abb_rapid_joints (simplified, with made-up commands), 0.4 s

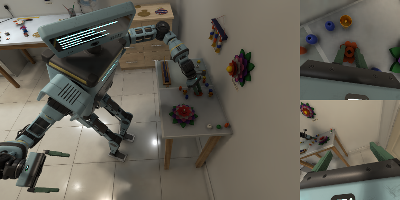R joints -19 21 95 132 -59 81 -33, 202 -501 259, 89 31 -34, 29 -95 -9, 110. L joints 114 48 -112 90 -113 36 36, 644 272 21, 53 -19 -83, -34 -94 0, 29. Torso joints 407. Base. Camera 606 -534 881, -24 58 -78, 94 33 -5
T_ROB_R: MoveAbsJ [-19.4,21.1,95.3,132.0,-58.9,80.5,-33.2], v10, fine, tool0;
T_ROB_R: g_MoveTo 110.0;
T_ROB_L: MoveAbsJ [114.5,47.8,-112.3,89.7,-112.7,35.9,36.4], v10, fine, tool0;
T_ROB_L: g_MoveTo 28.7;
Set_torso [407.0];
Set_base [0.0,0.0,0.0];

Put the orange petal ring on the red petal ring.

T_ROB_R: MoveAbsJ [-19.4,21.1,95.2,131.9,-59.0,80.6,-33.3], v10, fine, tool0;
T_ROB_L: MoveAbsJ [118.3,48.2,-111.9,93.1,-110.8,39.5,36.7], v100, fine, tool0;
T_ROB_L: g_MoveTo 27.2;
Set_base [-0.2,0.2,0.0];
